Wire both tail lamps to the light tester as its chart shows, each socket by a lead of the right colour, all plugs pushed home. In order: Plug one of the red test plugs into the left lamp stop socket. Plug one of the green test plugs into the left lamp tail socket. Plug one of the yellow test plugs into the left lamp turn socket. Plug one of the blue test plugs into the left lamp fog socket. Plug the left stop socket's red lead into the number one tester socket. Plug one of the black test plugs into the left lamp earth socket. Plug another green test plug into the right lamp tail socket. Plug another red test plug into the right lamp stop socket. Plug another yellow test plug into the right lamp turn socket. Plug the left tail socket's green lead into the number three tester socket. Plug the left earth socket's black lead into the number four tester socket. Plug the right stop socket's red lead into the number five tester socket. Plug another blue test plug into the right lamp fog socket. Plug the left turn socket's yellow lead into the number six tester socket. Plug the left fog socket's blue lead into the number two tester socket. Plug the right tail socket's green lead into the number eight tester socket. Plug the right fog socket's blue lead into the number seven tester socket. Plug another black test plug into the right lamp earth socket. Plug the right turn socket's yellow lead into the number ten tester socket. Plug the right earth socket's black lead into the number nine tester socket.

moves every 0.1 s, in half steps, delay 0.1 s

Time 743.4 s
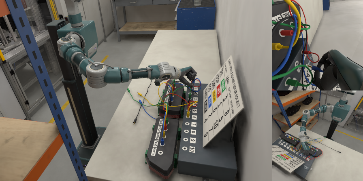C534 R566660493574563479534491594000t518535606i519556608m507545563r489543556l478542551e444617464

Rt501510495i502489494r500501500e500520504
Rt502512494i503487493
Rt502514493i503485491m500500501
Rt503516491i504484489
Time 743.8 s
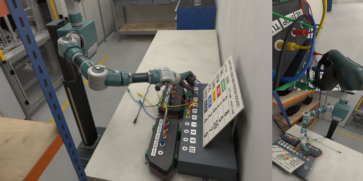C534 R566665494576562479532493594001t517535606i518557609m507545562r490543556l478542551e444620465

R495502504503500501500t503518490i504482488
R493504505508496499500t504518489i504481487
R493508505510494498500
R493512503
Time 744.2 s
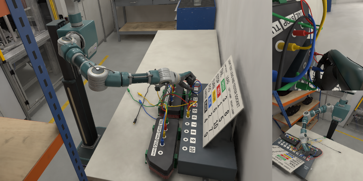C534 R566666494576562482531489595000t516536606i519557608m507545563r490544556l478542551e443624465

R493512503
R493512503
R492510501
R490508502
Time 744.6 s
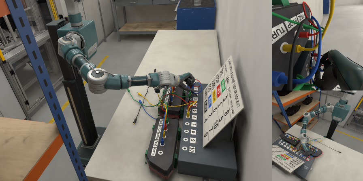C534 R565667495576563484530488595000t516536606i519557608m507545563r490544556l478542551e443625465

R486506503
R484508504
R486512503
R490518502
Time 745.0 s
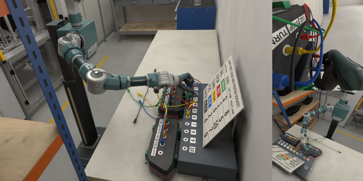C534 R564668495577562484530488595000t514536606i519557608m507545563r490544556l478542551e441625464

R492522501
R492524501
R492528501
R491530499
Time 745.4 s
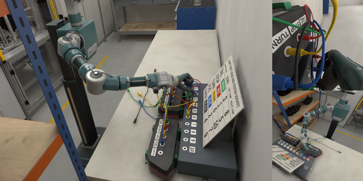C534 R564668495577562484530487595000t513536605i519557608m507545563r490544556l478542551e441626464

R491530499
R494522500
R494518502
R494522502
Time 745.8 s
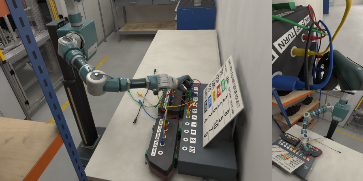C534 R563671495577562484530487595000t513536605i519557608m507545563r490544556l478542551e441628465

R494522500
hold
hold
R494506500t506516491i503484489m500499501r500499501l501499501
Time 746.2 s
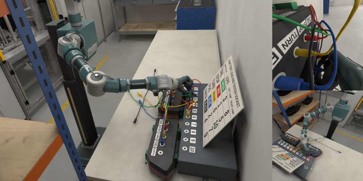C534 R563672495577562484530487595000t513536605i519557608m507545563r490544556l478542551e441629465

R496500501500500500500t505507496i501493495m500499505r500498503
R496498501t504496500i499505499m500501507r500499505l501497505
Rt504492502i499509500m500499509r500498506l501498508
Rt504491503i499509500m500499507r500499505
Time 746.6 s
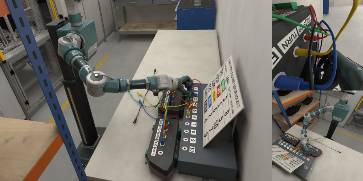C534 R563672495577562484530487595002t515535605i518559607m507545568r490542559l479540554e441629465

R494496502501500502500t503492501r500499504
R478486504503500514500t503493500i500501500m499500503r500500505e497470488
R462472507508498525500r500500505l500500501e494448481
R455452511513494538500i500499500e506436487
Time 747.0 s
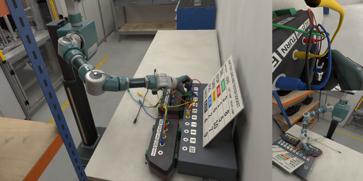C534 R559670495571569486531487594014t519526606i518566608m506543574r490540566l479539559e440623462

R456440513516494550500t500499500r500500501
R462424513520496555500t499502500r500500499
R462416517521500554500t498503500
R450418526521508548500t498503500
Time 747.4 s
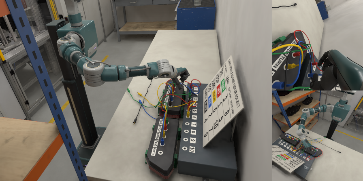C534 R549656498542591499533486593013t519526607i518566608m506543574r490540567l479539560e443610462

R433430537520518539500
R412468548520524533500
R399508555518524529500e441480465
R396534557517524528500e442490467
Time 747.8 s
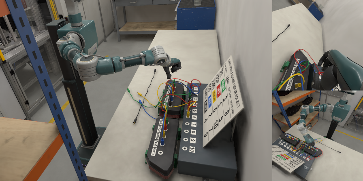C534 R531650507519598508550484585012t517528606i518566608m506543574r490540567l479539560e435602457

R396540558519522525500e446498472
R396542558517522526500e447500476
R396542558517522526500e454500482
R396540558517522526500e455500484
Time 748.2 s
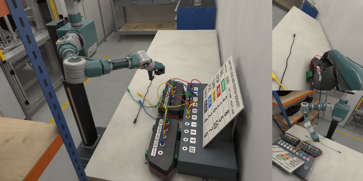C534 R512657518505598517565484575012t517528606i518566608m506543574r490540567l479539560e426601452

R396540557517522526500
R397540556517522526500
R397542556517522526500
R399546555517522526500e471508492
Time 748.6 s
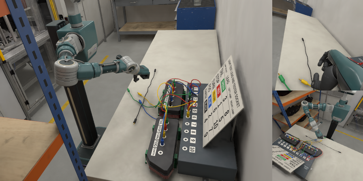C534 R489666530491595530578489561012t517528606i518566608m506543574r490540567l479539560e416602449

R407552552517522526500
R429566539517520526500
R454580525516518524500
R479582513511514517500
